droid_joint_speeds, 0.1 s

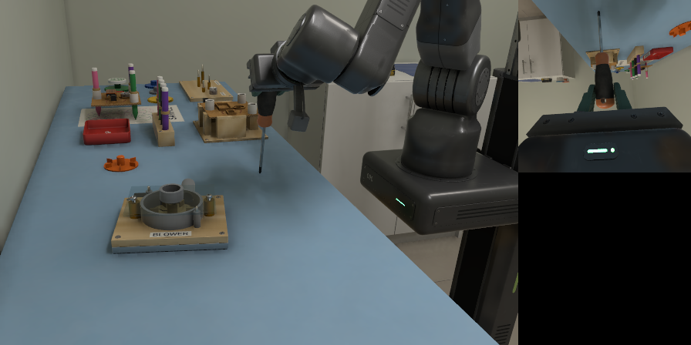R joints -35 35 105 -47 88 148, 445 19 992, 2 -89 -46, 100 2 0, 33. Torso joints 410. Base. Camera 682 799 1172, -26 -89 -38, -96 27 3

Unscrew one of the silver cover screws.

[0.14, -0.27, -0.11, 0.39, -0.32, -0.43, 0.77, -0.001, 0.000, 0.000, 0.00]
